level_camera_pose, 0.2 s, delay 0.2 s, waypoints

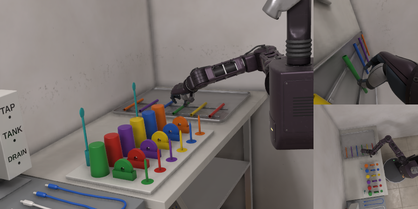R 52 510 1674, 5 84 54, -86 -24 45, 18, tips 12 18 105, 13 61 105, 6 37 62, -8 34 56, -18 33 50. Base. Camera 555, -3 29 96, 100 9 0
R513628668505584554414476545018t500500500i500500500m500500500r500500500l500500500 B500500500

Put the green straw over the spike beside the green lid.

R513628668505584554414476545016t500503500i500498500l500499499
